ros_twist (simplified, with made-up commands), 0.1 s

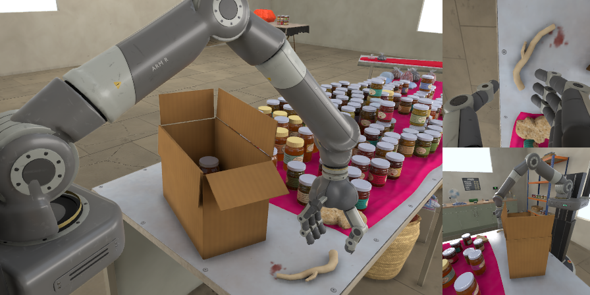R 599 -339 98, -2 -12 -99, 19 97 -12, 69, tips 0 -47 176, 30 45 178, 0 45 178, -30 45 178. Camera -188 -499 687, 77 49 -41, 55 -84 2

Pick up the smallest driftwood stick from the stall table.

twist: {linear: {x: 0.001, y: 0.001, z: -0.070}, angular: {x: 0.00, y: 0.00, z: 0.00}}
gripper: {position: 0.062}
thumb: {thumb_x: 0.000, thumb_y: 0.040, thumb_z: 0.000}
index: {index_x: 0.000, index_y: -0.040, index_z: 0.000}
middle: {middle_x: 0.000, middle_y: -0.040, middle_z: 0.000}
ring: {ring_x: 0.000, ring_y: -0.040, ring_z: 0.000}
